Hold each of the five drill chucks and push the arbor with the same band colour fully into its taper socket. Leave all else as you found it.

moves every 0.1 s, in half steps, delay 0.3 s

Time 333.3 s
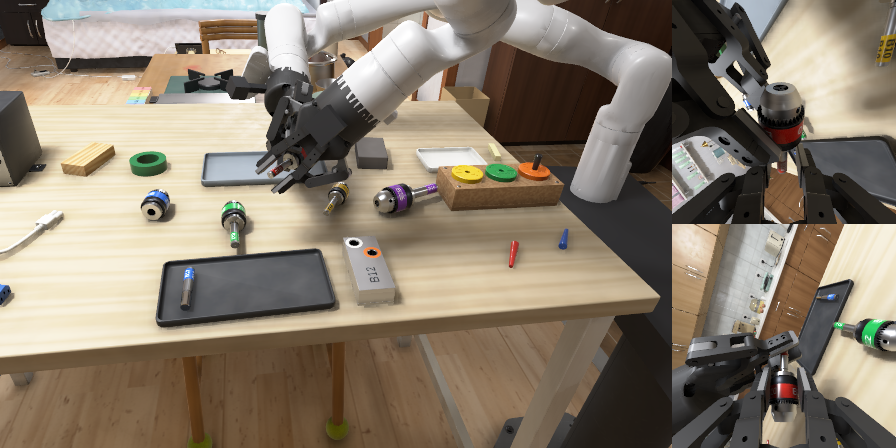C535 R487578401509528405459588522029e553535497 L484580390430571498567565465026e599486355

R454510472518514549500 L523466484532472494500
R452512475520514549500 L503488479546458493500
R448510474523512550500 L490500476553452491500
R448512472527512551500e520454456 L486498477555450488500
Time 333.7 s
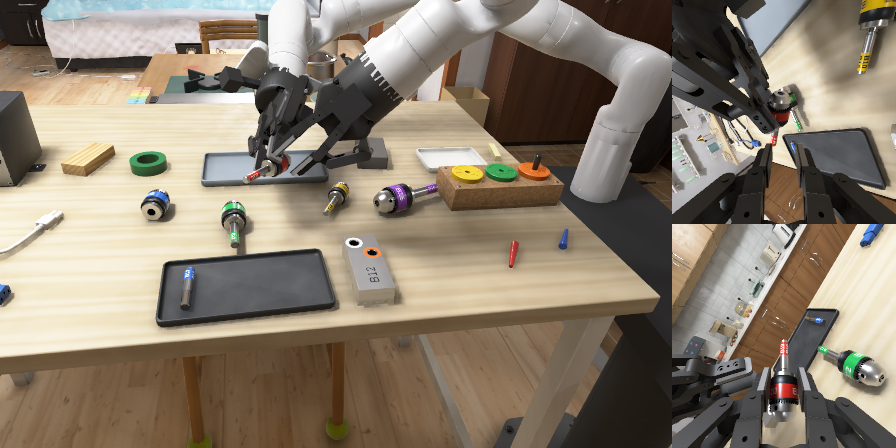C535 R479579397495536407440573532029e555530495 L490572389430572499570568477023e605481352

R447512468531512552500e521458445 L485498475555446488500
R440516467538512552500 L484506477556442486500
R436522465542510553500 L481508474560436483500
R431524462546508551500 L480504470560432483500
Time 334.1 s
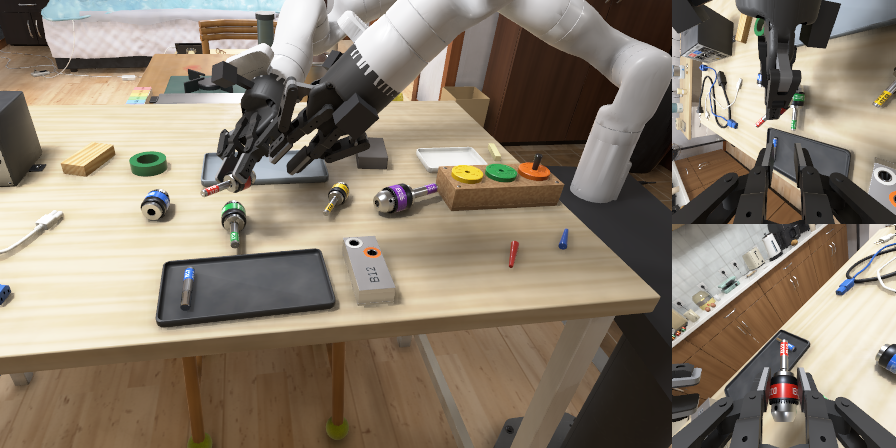C535 R466583390468547418420533550029e560519486 L488571383436577504572557539022e604480345

R428524460547510546500 L480504476558434484500
R432526459541508539500 L483508480551440483500
R436532458532506531500 L482508478543446483500
R443534463524504523500 L483506482541448484500
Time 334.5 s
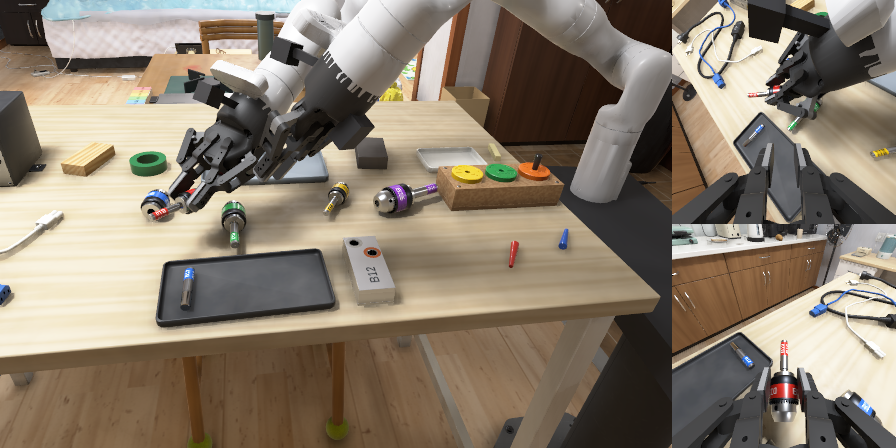C535 R453588384447554435419489557029e562518472 L484572378442581509547525585022e600482342

R459538469513502511500 L483510480543444481500
R471540476503502505500 L482508478543442481500
R484530487 L483508480541444482500
R496514493 L483510480538444480500
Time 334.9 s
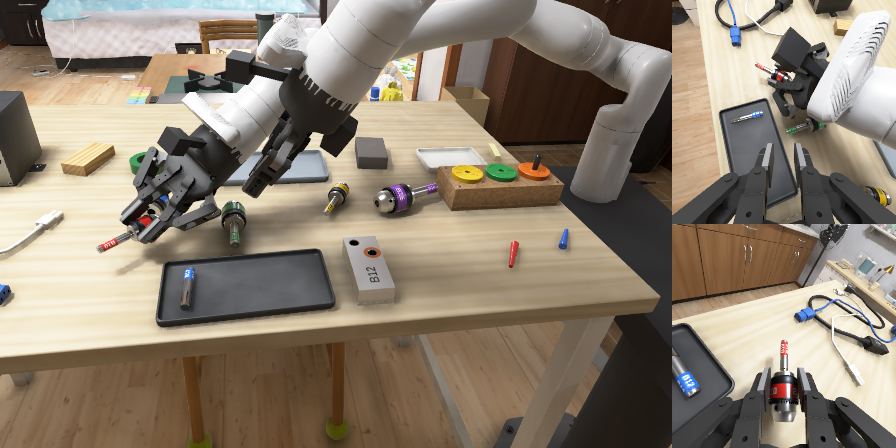C535 R440595376435556449425462554029e562532450 L480574373448584514506487599022e595485340

R500500498500500500510 L483512482536446479500
R500502500 L482510484532448480500
L483510482530448480500
L484512483530450480500
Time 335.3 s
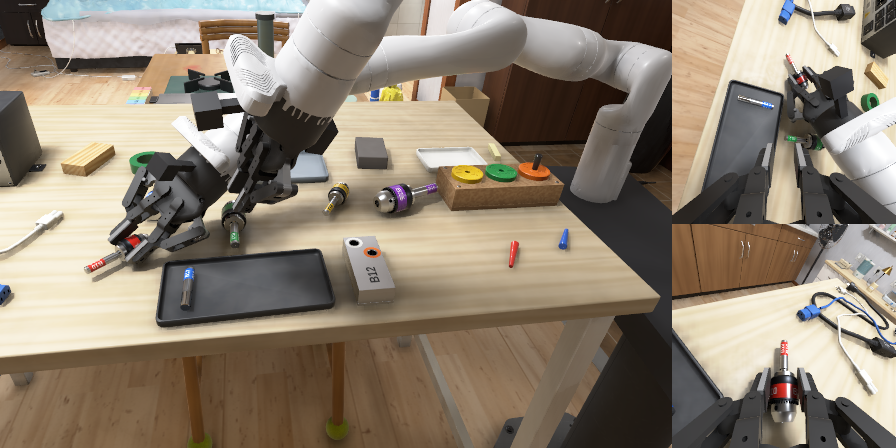C535 R437600373433555450426460554029e561544447 L476576369454587519460461583022e590490338

R500502500 L484512483528452481500
L484512485526452479500
L484514485526452479500e469540508
L482518484526450479500e469546516
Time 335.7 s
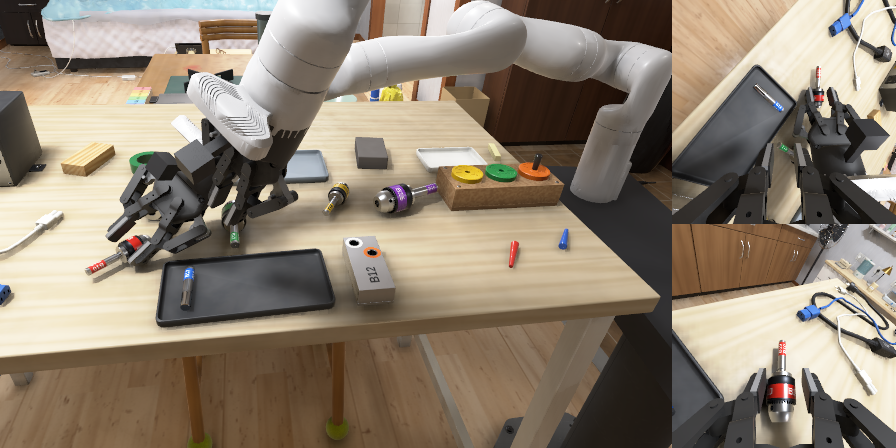C535 R437600373433555450426460554040e561544447 L473578365459589523426454548022e583496337

R500502500 L482522486525450477500e465552515
L484524494522458480500e467552506
L486524495517466484500
L491520496510478489500
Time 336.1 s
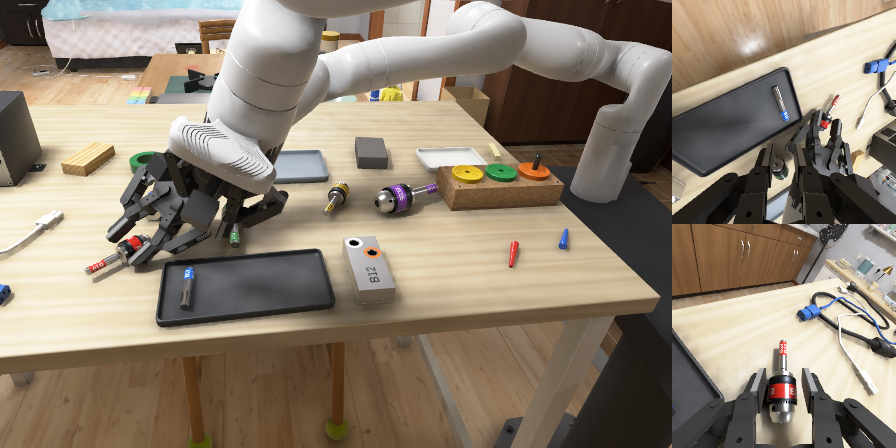C535 R437600373433555450426460554040e561545446 L469581361465590526408462506022e576505338

L495514495503490497500
hold
L498502500
hold
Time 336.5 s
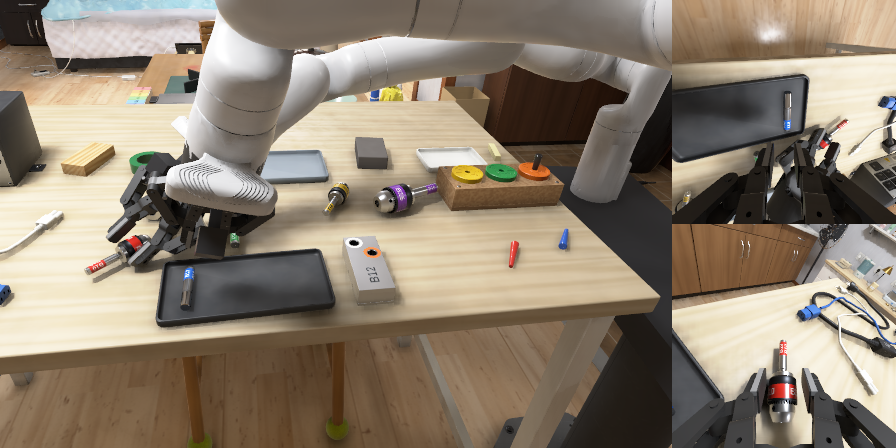C535 R437600373433555450426460554040e561545447 L466587360468591528406473481022e570515338

hold
hold
hold
R506496507 L497510503500500500497
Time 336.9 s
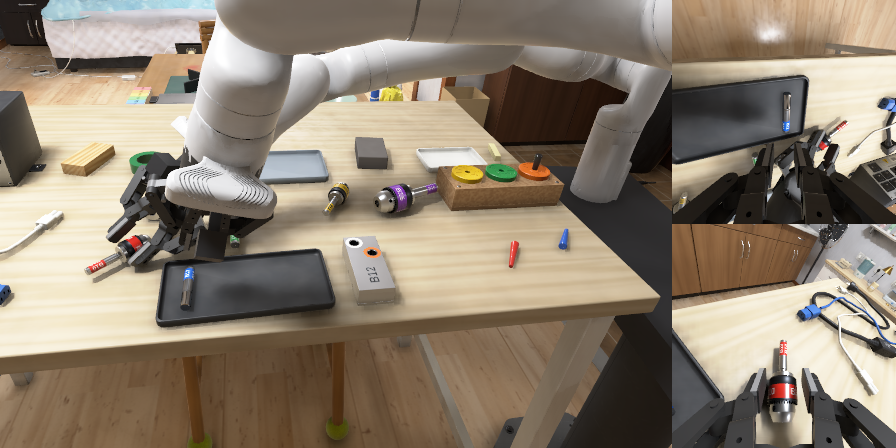C535 R437600373433555450426460554040e561545447 L466587360468590528406472481022e570515338

R516486515500500500509 L491522506
R527468524 L486542510
R536450528 L481552513
R537430540509494502500 L480552511
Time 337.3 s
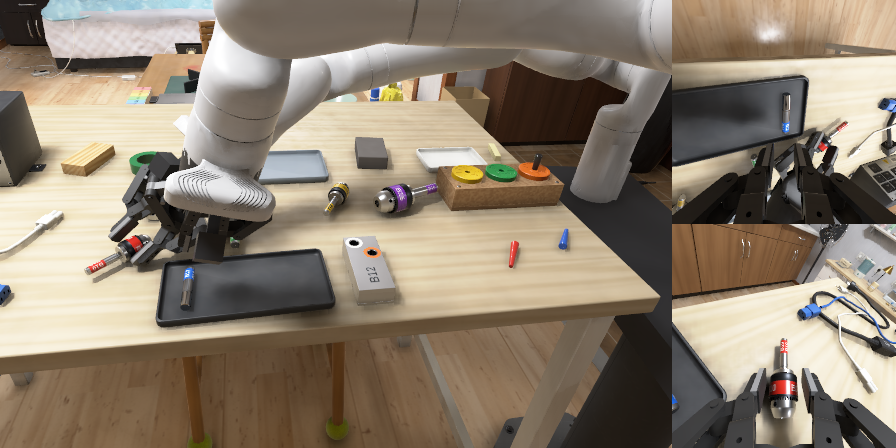C535 R438600374434556450426460554040e561543447 L465588361468590528406472481022e570515338

R531424560519488503500 L483542508
R520442580530480503500 L489522505
R512468588538472503500 L497510503502500500481
R501486586542468504500
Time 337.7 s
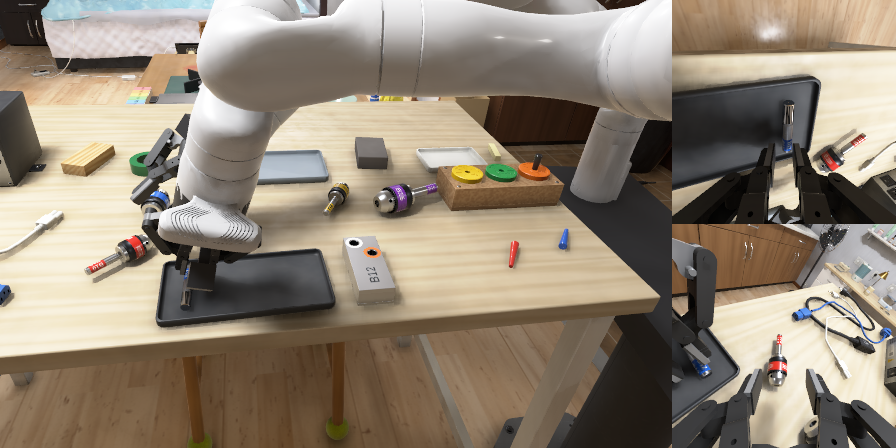C535 R446586384434557451425455548049e567517456 L461600363468591528406473481019e565525339

R491502579542466504500 L500506498500500500500
R486524559533472502500
R484540537523482501500
R489536513512490499500
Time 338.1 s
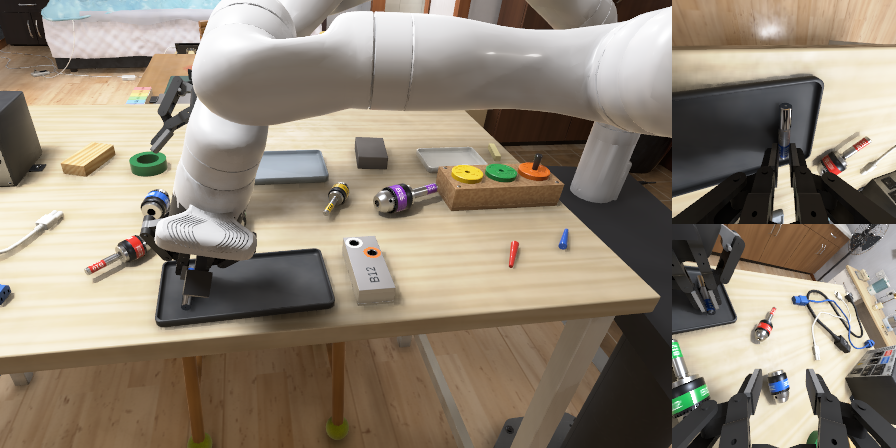C535 R447580400441567455420442519049e567512463 L461601364468590529406473481011e565527338

R492518502504496501500
hold
R498504500 L502506500
hold
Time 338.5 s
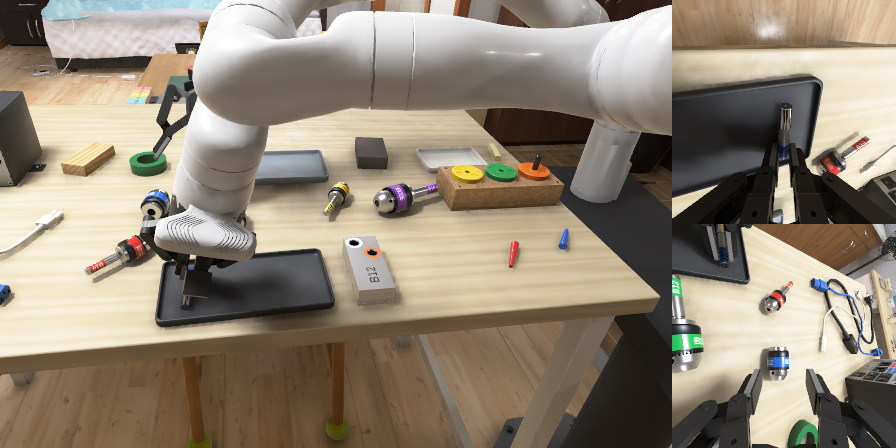C535 R445587407446573458420440500049e562520466 L461601363468590529406473481011e565526339

hold
hold
R500508498498498499495 L504492499
R497518495494494500500 L508478498498504500500
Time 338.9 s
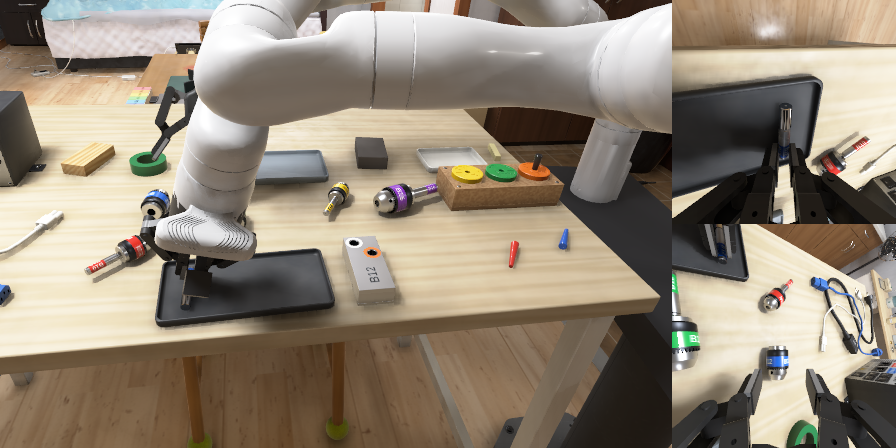C535 R444587407446572458420440500049e562521466 L461601363468590529406472481011e565526339

R487538491492492500500 L509460502492522510500
R480548484490490500500 L513450509484540518500e525446492
R481542482 L513462511478548520500e525446484
R483528488496498501500 L511474510477550522500e522454480
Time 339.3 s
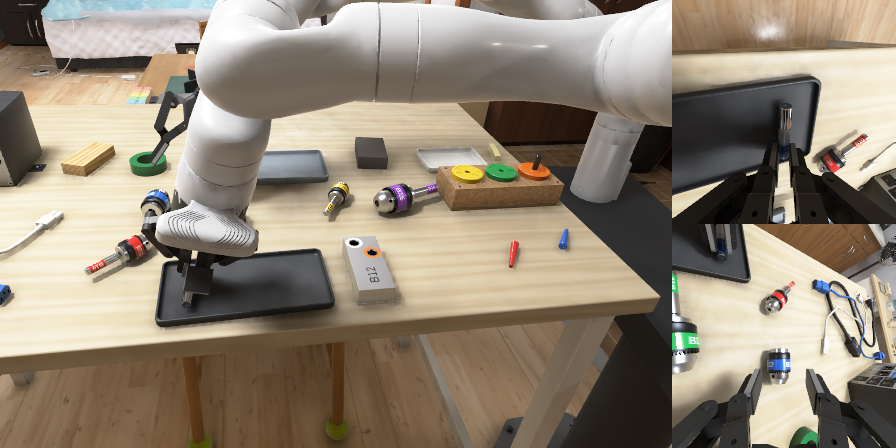C535 R444590406447571454420440500045e561523467 L462598363468590529405471485011e565525339

R484518487 L509478510479550522500e520460474
R489518490 L507478513477552524500e519464470
R495512495 L507480513475554525500e517470467
R497504497500500500460 L509484512475554523500e514476464
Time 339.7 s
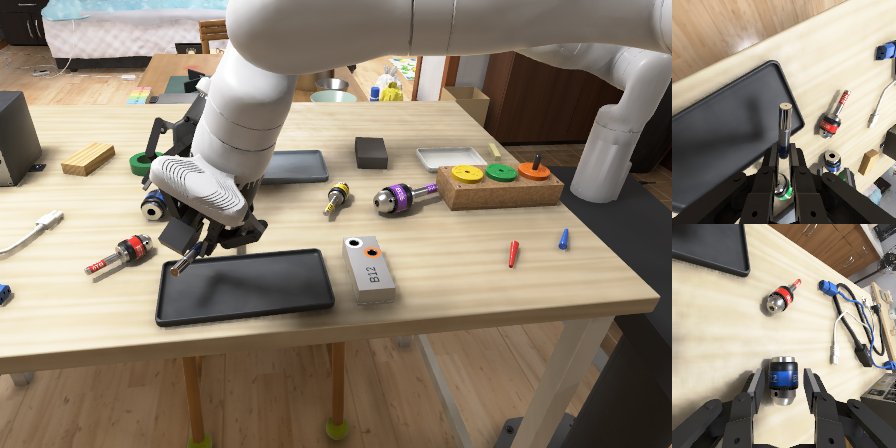C535 R439598403449569449420440499044e556536468 L464591365464589527414457526011e571514336

R500504498500500500460 L507484511473552523500e514478472
R500504498500500500460 L507486511473550523500
L507488513474550521500
L507490513472550521500
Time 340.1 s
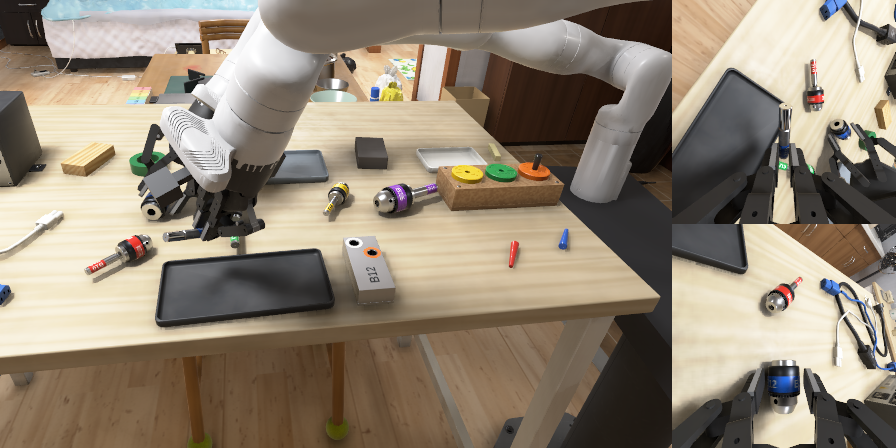C535 R438599402449569449420440499044e554543466 L466586368458587526442453566011e574507329

R500502500500500500465 L507490511470550522500
L507488513470552522500
L507490513468552522500
L507492513467552523500
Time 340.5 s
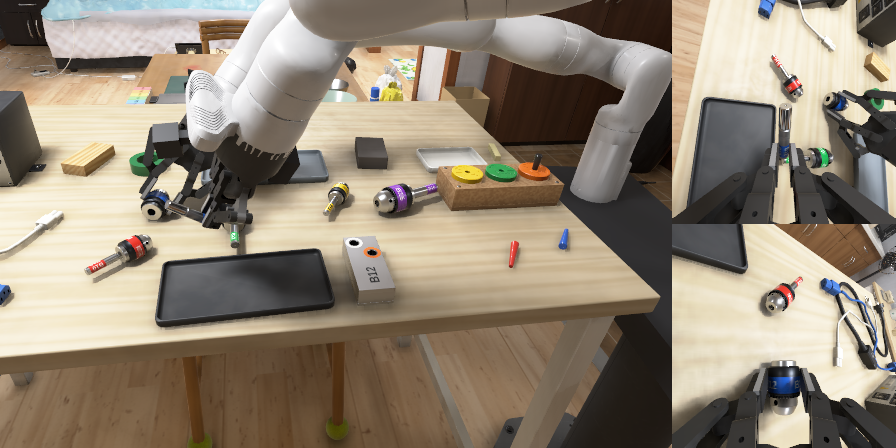C535 R438600402449569449420440499035e554543466 L467584371454585525481463591011e577502326

L508492517465552523500
L508490515463554524500
L508490517461556524500
R502500500500504498500 L508490515460556522500
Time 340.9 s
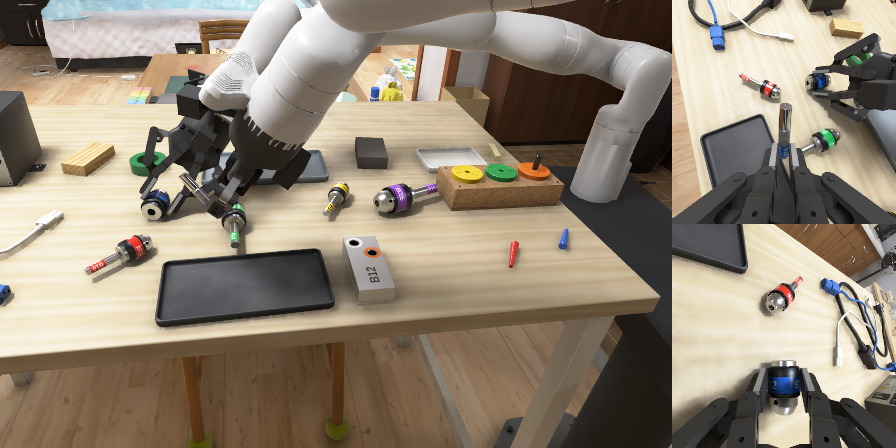C535 R438600402449569449420440499035e554543466 L469582374448583523525489596011e580499325

R507498502500512494500 L510492516458556523500
R513494503500518490500 L508490517456556523500
R520496505499524486500 L509492520454556524500
R528496512498532484500e531436466 L511494520450558525500
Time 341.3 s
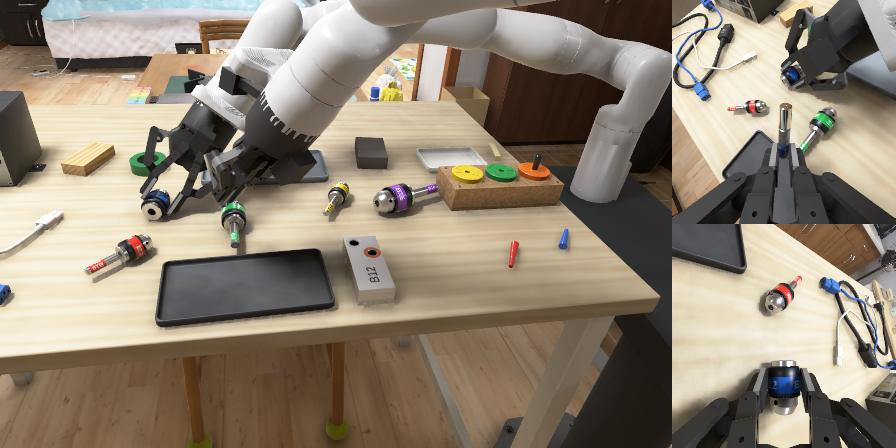C535 R439600402449570450419441501035e554542466 L471580377443580521563525574011e583495325

R525498510499530486500e532444461 L513492519449560525500
R512500507500520492500 L512488522446560524500
R501500506501510496510 L515492525444558524500
R501502504500504498508 L518494531444556524500
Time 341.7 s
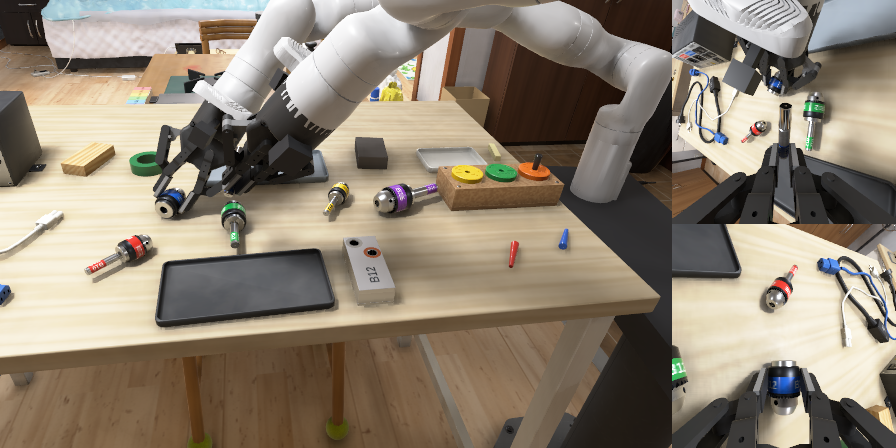C535 R444600403448575460415451519035e559532461 L473578382438576519578558525011e585493326

R503502497500500500500 L518492531451548520500e510490516
L516494525468530512500e507494511
L515500517484514504500e507494511
L509500510
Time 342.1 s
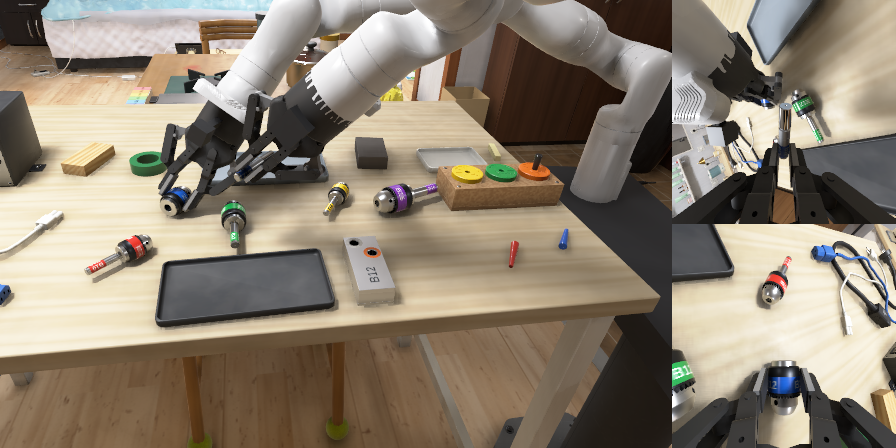C535 R445600405447577463415454525035e561529458 L477576388432571517563569464011e589490329

R499498502498500500500 L503498503500502500500
R498498500491498498500
R498500500480494495500
R495506505468488489500
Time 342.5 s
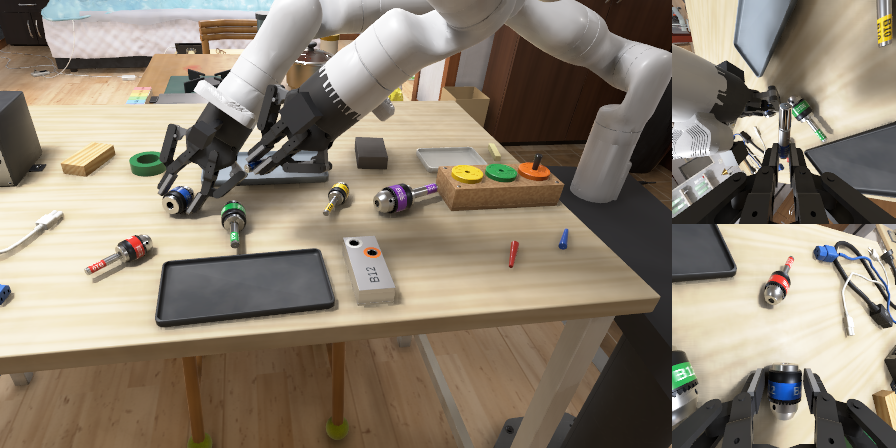C535 R445600404448577463415454525044e561528458 L479576391431571516556566450011e590489332

R494508508464486488500
R496506507469488491500
R499506504480492495460
R499504502491496496460
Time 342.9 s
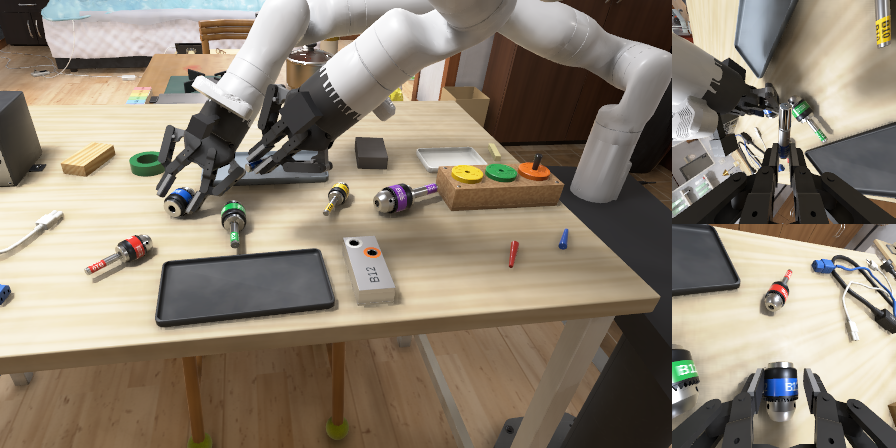C535 R444600405456570445410465527044e555536469 L479576391431571517556566450011e590488331

R500504500498498499460
hold
R500502500
R499502502500500500462
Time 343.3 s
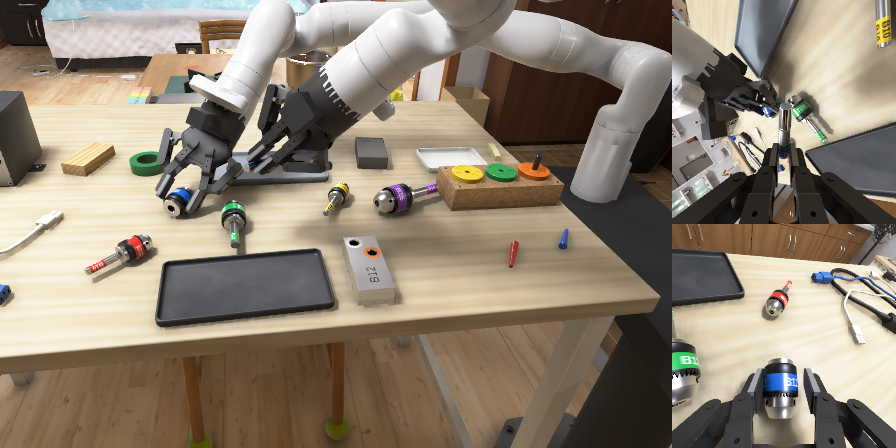C535 R444601405460566437408470527044e553543474 L479576391431571517556566450011e590489331

hold
hold
hold
hold
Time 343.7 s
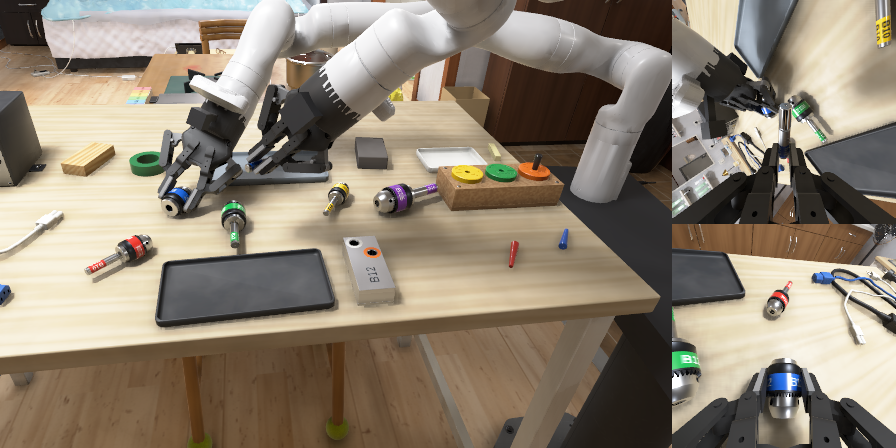C535 R444601405460566436408470526035e552543474 L479576391431571517556566450011e590489331

R505490505
R513476511500502498500
R529456516492506492500
R545436516484508483500
R560424518473512474500
R577420518461518458500
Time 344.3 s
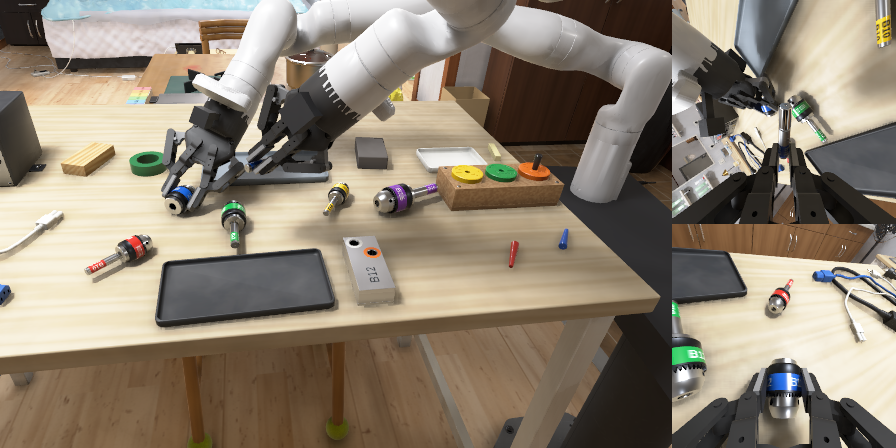C535 R445601407460567437408471527035e553539475 L479576391431571517556566450011e590489331

R586440516455522445500
R593474510455520435500
R588480505456516431500
R581470504458514430500e506496540
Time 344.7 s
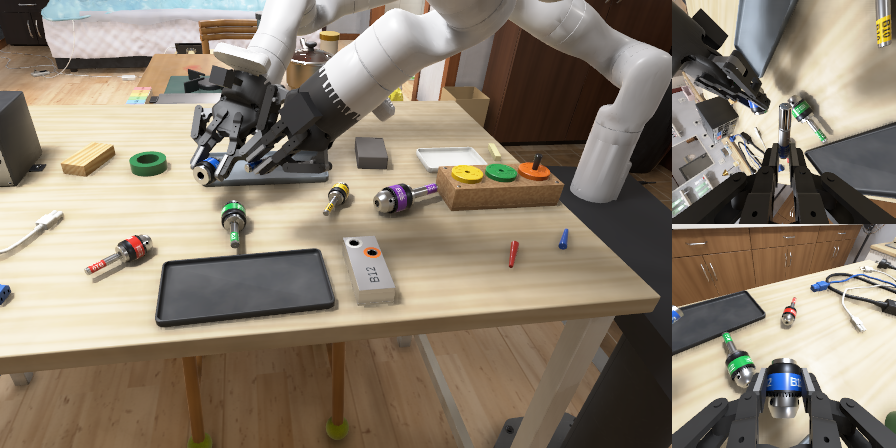C535 R458587411466560428409498541035e559519487 L479576391431571517556566450011e590489331

R578474499462510429500
R573484494466508430500
R558488492475506442500
R535492485484502461500
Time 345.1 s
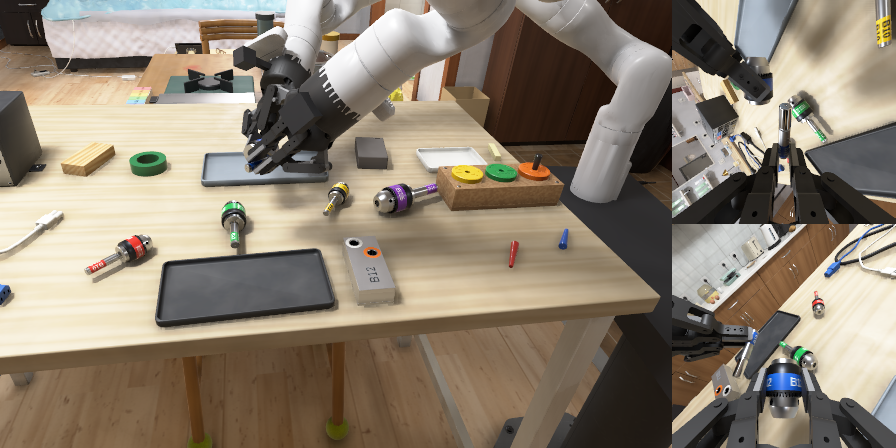C535 R478581413482547414429555544035e563513498 L479576391431571517556566450011e590489331

R514494482491500480500
R503500489496498493500
R501500496
hold
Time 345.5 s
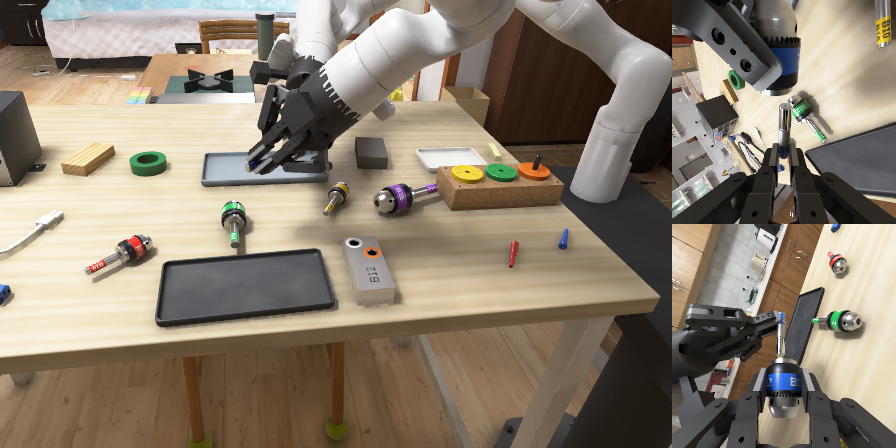C535 R491577410495534406464587533035e562515502 L479576391431571517556566450011e590489331

hold
hold
hold
hold
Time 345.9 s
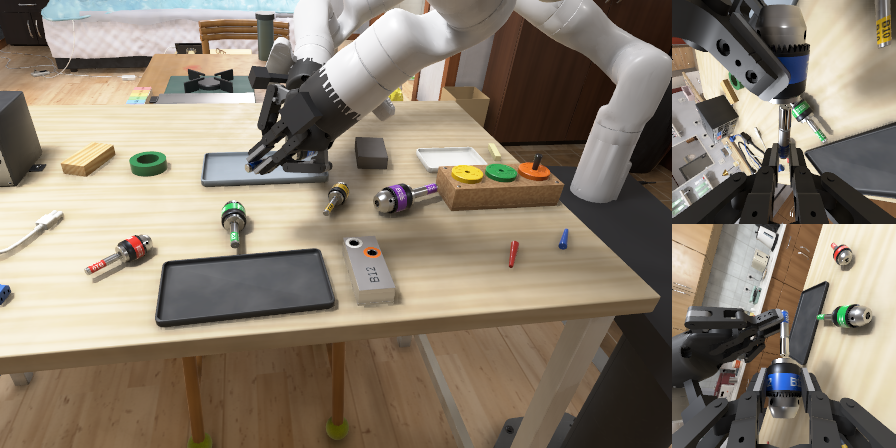C535 R491578409497533406465588532035e562516502 L479576391431571517556566450011e590489331

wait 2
L501500504
L503500505498498500500
R500498500 L506500509
L506498509
L505498503
L505500503
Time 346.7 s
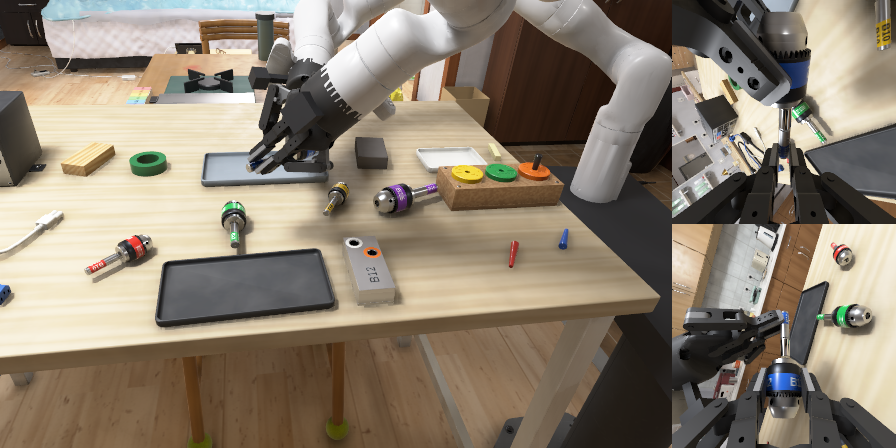C535 R491578409497533406465588532035e562516502 L480576392431571516556566450011e590489332

L505500505
L506500507
hold
hold
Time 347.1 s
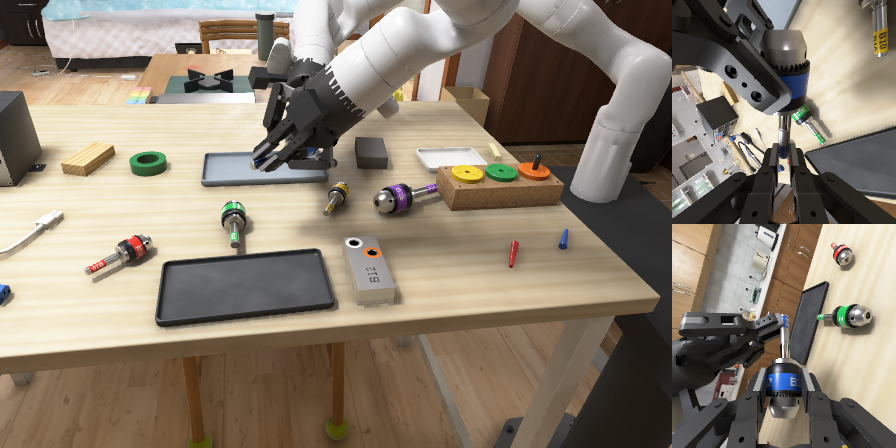C535 R491578409497533406465588532035e562516502 L481576393431571515556566450011e591488334

hold
L498500500504502499500
L495500497
hold
hold
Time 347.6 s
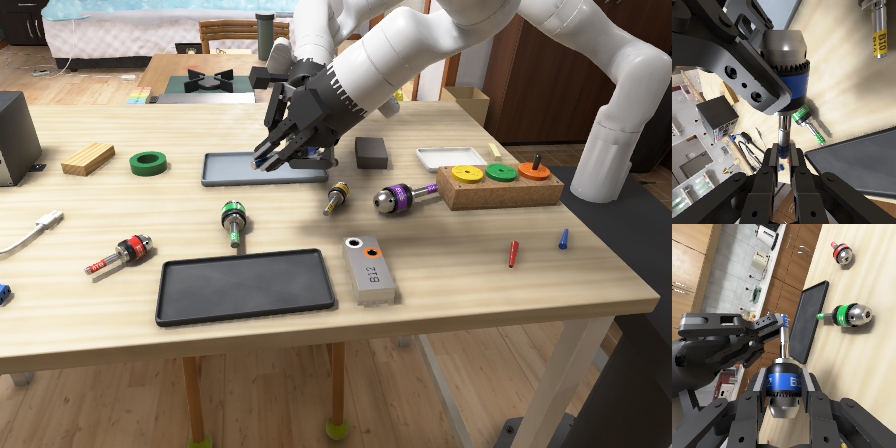C535 R491578410497533406465588532035e562516502 L481576393431571515556566450011e591488334

L502500501
L503500503
L506500507
L506498509
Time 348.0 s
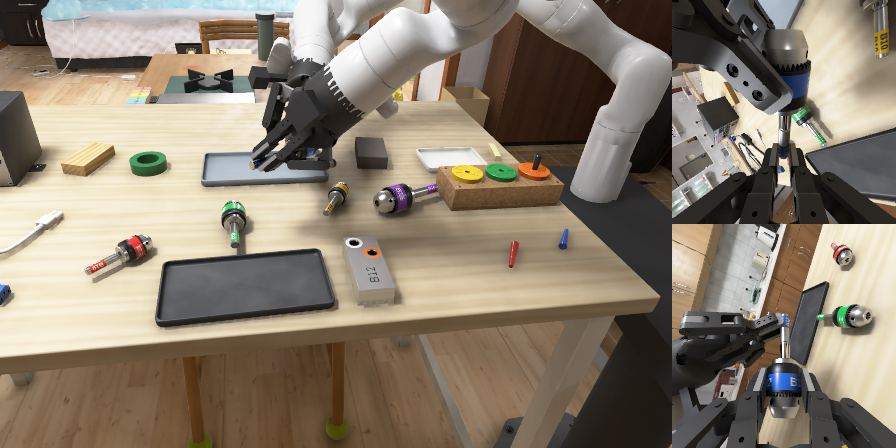C535 R491577409497533406465588532035e562516502 L480576393431571517556566450011e591488333

hold
L506500507501502498500
hold
L504500507
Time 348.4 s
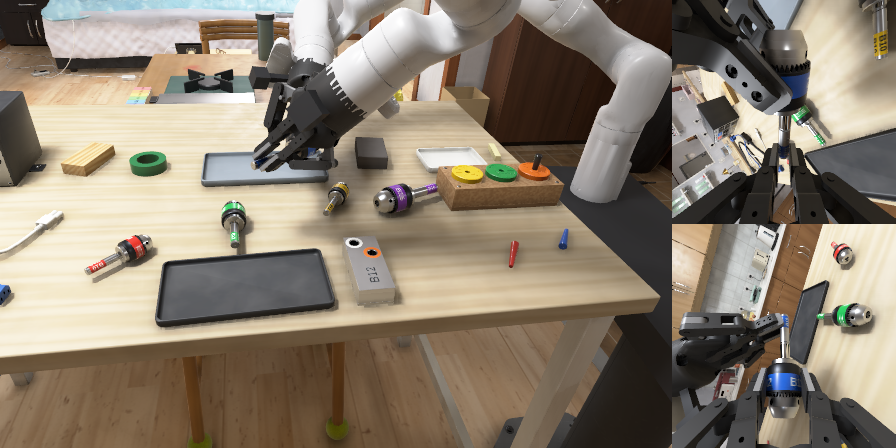C535 R491578409497533406465588532035e562516502 L481576393431570516556566450011e591488334

hold
L499500502502504500500
L495498497
hold
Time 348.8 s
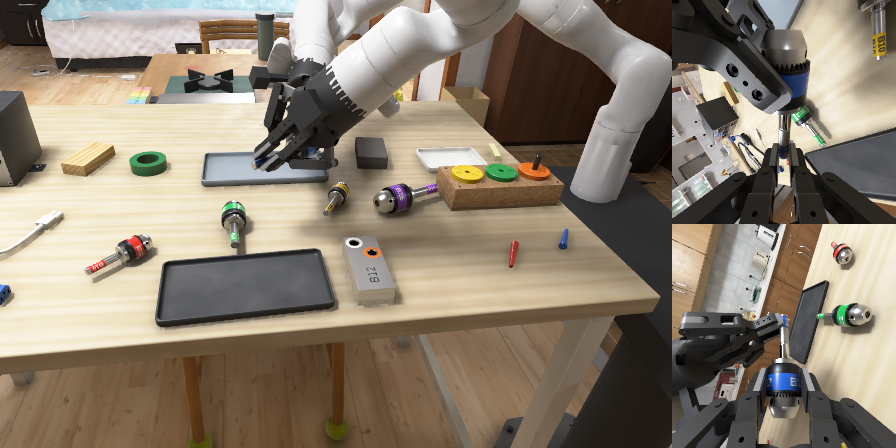C535 R491578410497533406465588532035e562516502 L481576393431571516556566450011e591488333

hold
L502500501
L505500503
L506500507
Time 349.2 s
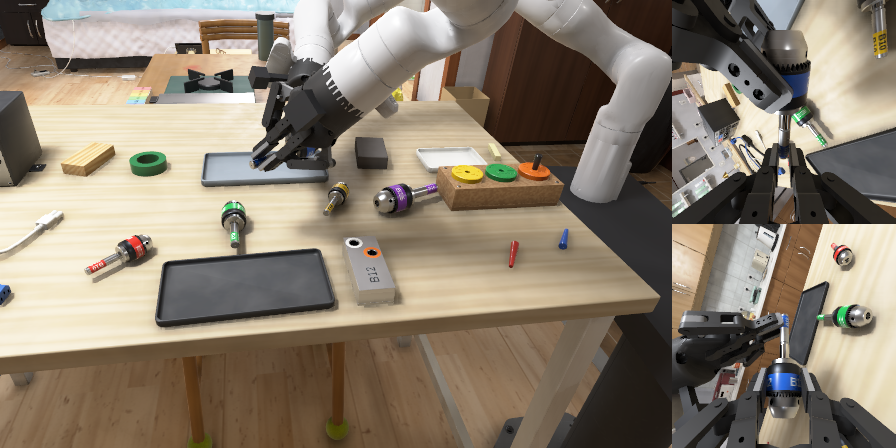C535 R491577409497533406465588532035e562516502 L480575393432571518556566450011e590488331

L506500507
hold
hold
hold
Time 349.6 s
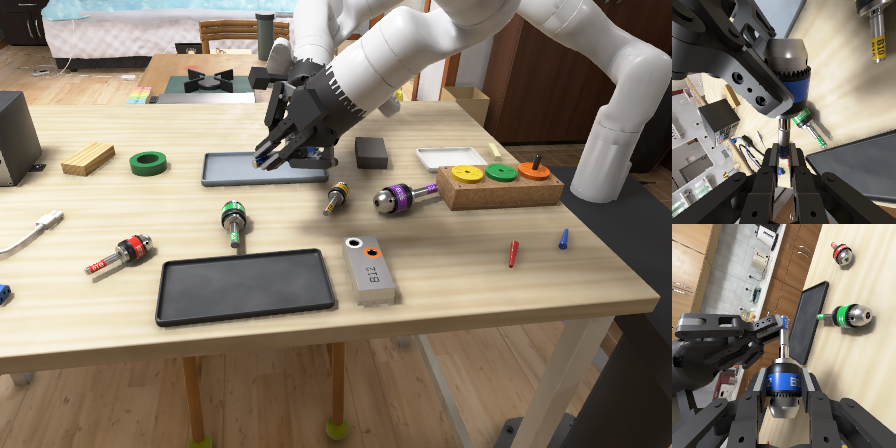C535 R491578409497533406465588532035e562516502 L481576394432571518556566450011e591488332

L502500501
L506500507
R498498499 L512500514500502500500
R498496499 L513500519500504500500
R497494495498502500500 L515502527
R496492491 L518504539501506498500
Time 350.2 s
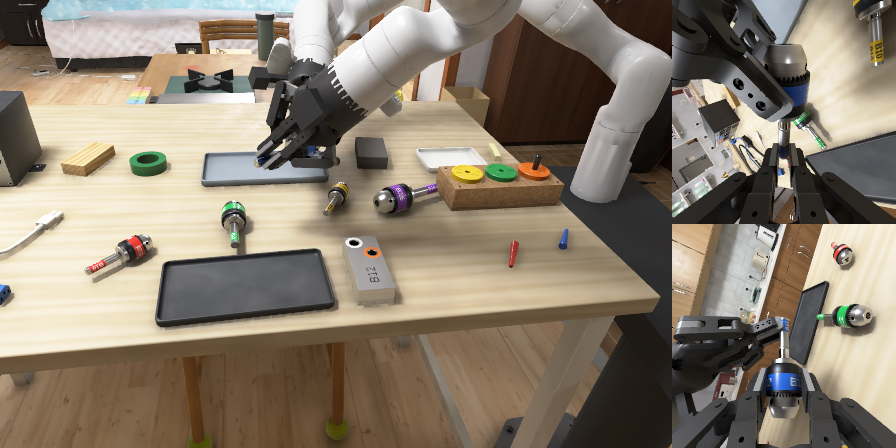C535 R491578409497533406465588532035e562516502 L482575395432571518556566450011e591488333

L520502538503508497500
L518502531
R498498490 L510502514502504500500
R499500494500500500500 L501502498500500500510
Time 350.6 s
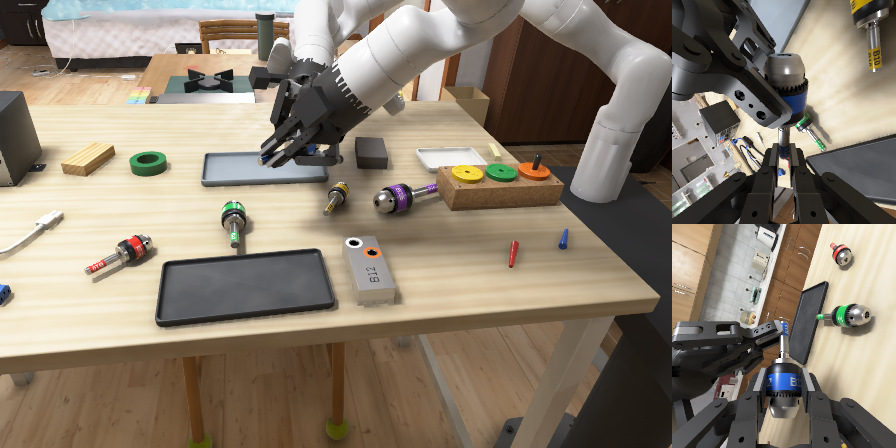C535 R491577410496533406465588532035e562516502 L483575396432571517555566449011e592487334

R499500496 L501500496500500498508
L501500496
L500500498
hold
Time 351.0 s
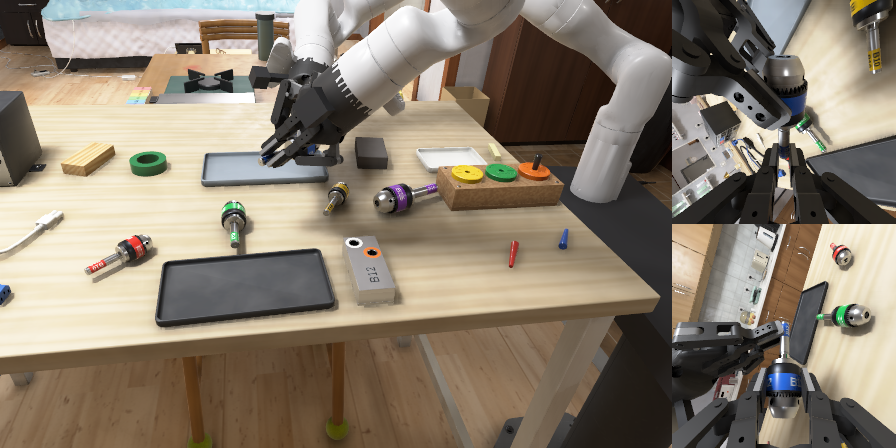C535 R491577410497533406465588532035e562516502 L483576396432571518555566450011e592487334

hold
L498502500
L490510502
L484518504
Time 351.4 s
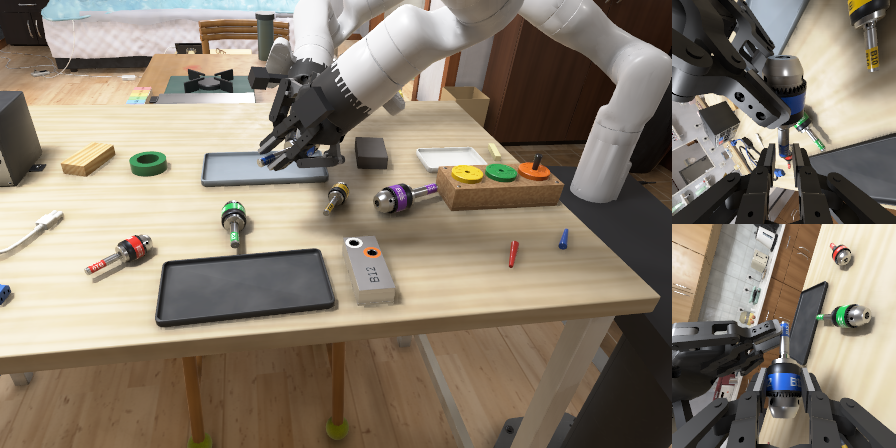C535 R491578409496533406465588532035e562516502 L483575396432571518556566449019e591487333

L484520504
L487514505500500502500
L490508502
hold
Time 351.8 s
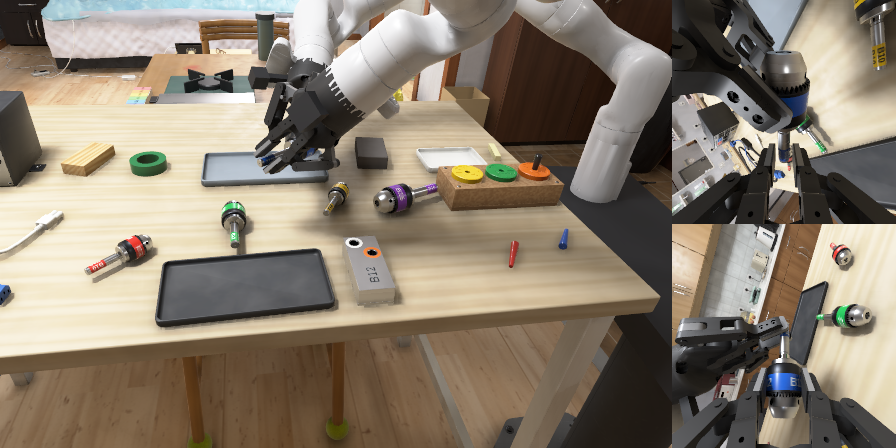C535 R491578409496533406465588532035e562516502 L481578396432571518556566449019e589489334

L500498498
L502498500500500500481
hold
L500500500
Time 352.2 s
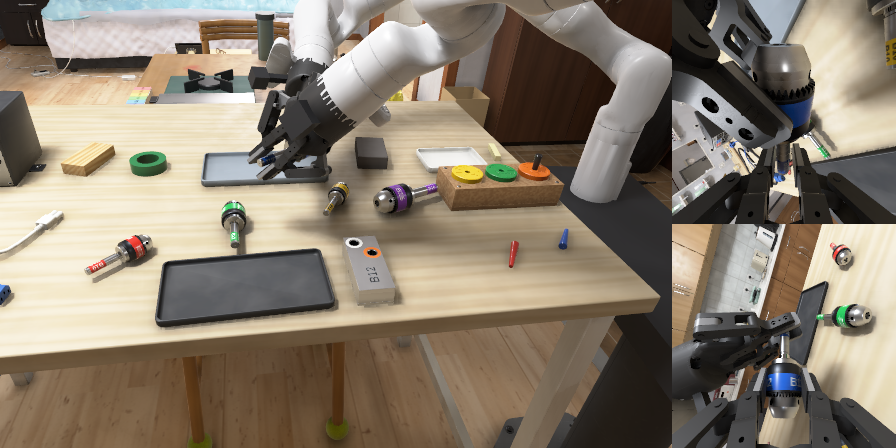C535 R491577409496533406465588532035e562516502 L479580396432571518555566449019e588491335

hold
hold
hold
hold
hold
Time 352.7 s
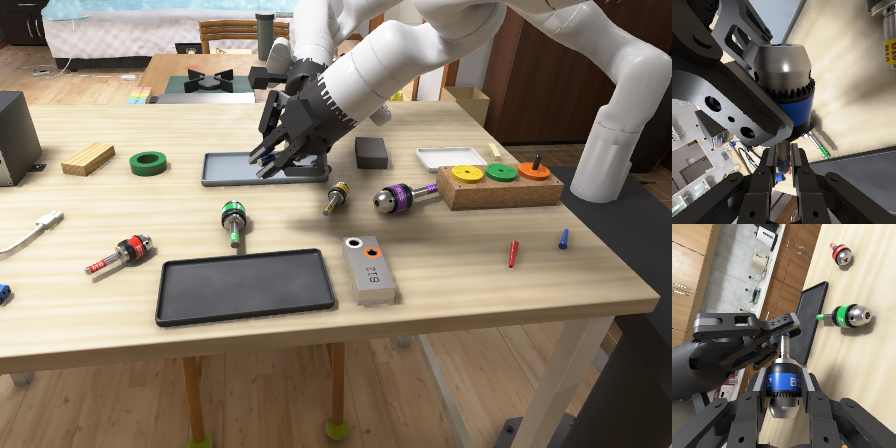C535 R491577409496533406465588532035e562516502 L479580396432571518555566449011e588491335

L502500501
R500496498498500500500 L508500515502502500500
R499494494 L514500530502504500500
R496492491 L522502546502506500500
R496490484499500502500 L531502558503510497500
R495488479 L535504566
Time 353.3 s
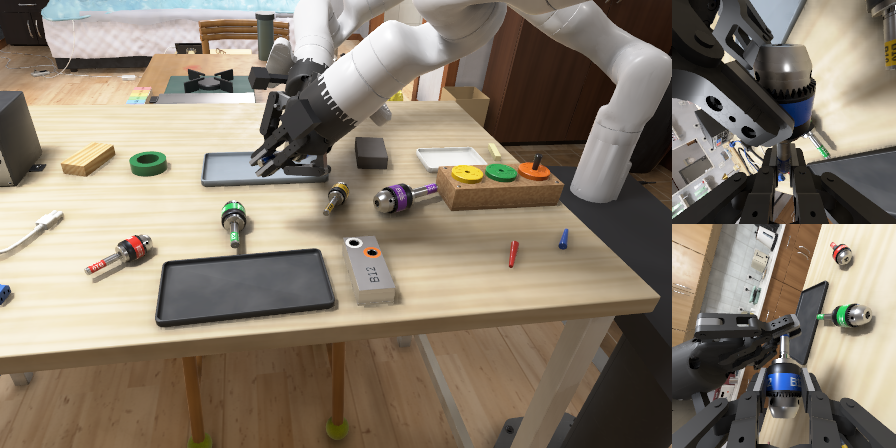C535 R491578409497533406465588532035e562516502 L479580397432571518556566450010e588491335

R492486475497502503500 L538502571506510499500
L538504571
L534504562503510497500
hold
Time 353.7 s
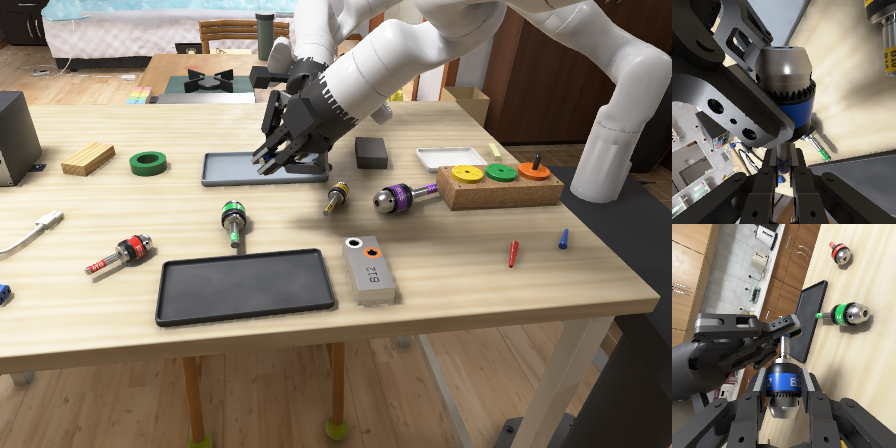C535 R491577411497534406466588533035e562516502 L480580399432571519555566450010e588491336

L531504558
hold
hold
R496492483497500503500 L523504544503508497500
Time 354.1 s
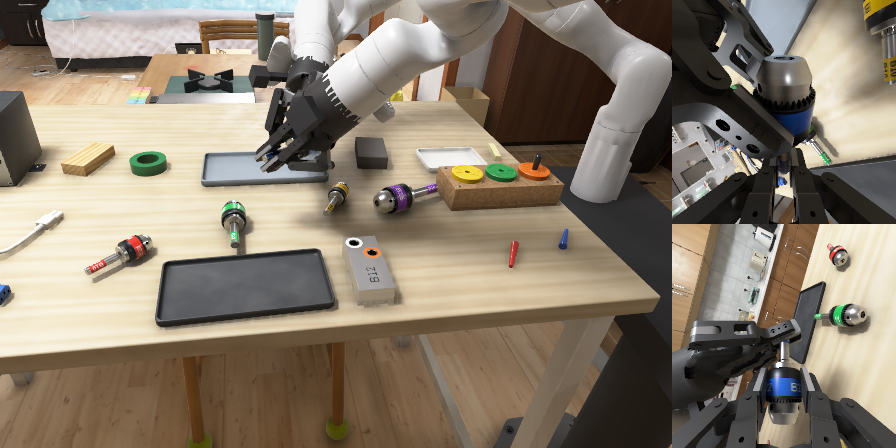C535 R491577411496534406466588533035e562515502 L480580400432571519555566449010e588491337

R496496493498500500500 L515506529501504498500
R497498497 L507504511502500500500
R498502499500500500500 L498502490500498500500
R498502500 L491500473498498500500
R500504506500500498500 L485500467498496500500
L484500467498494500500
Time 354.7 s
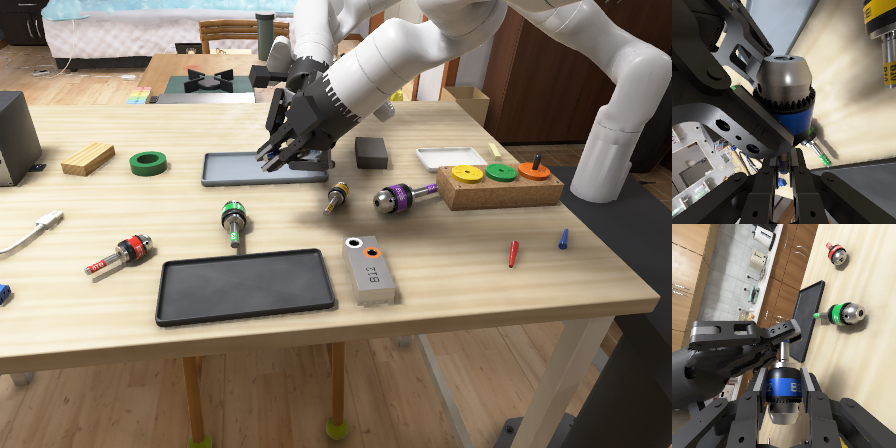C535 R491578411497534406466588533035e562516503 L480580400432571519555566450010e588491337

R501504514 L484498467
L484498467
hold
hold
